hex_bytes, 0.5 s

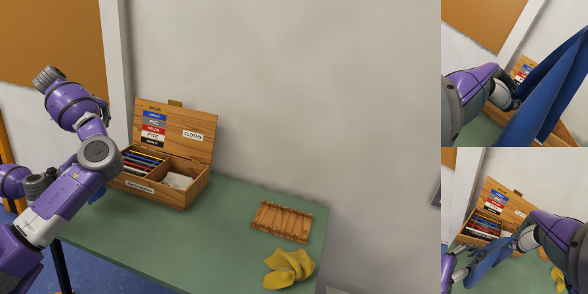R -384 435 950, 9 99 11, 62 -14 78, 0, tips 15 41 125, 21 51 126, 4 47 125, -12 47 121. L -422 615 998, 87 26 41, 33 31 -89, 19, tips 15 -30 124, 21 -64 125, 4 -63 125, -12 -62 122. Base. Camera 787, 3 46 89, 100 -6 0

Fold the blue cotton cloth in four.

800800800800800800FFF800800800800800800800800800800800800800800800800800800ED28037C780180083F80180085F80180087A7F5800800800
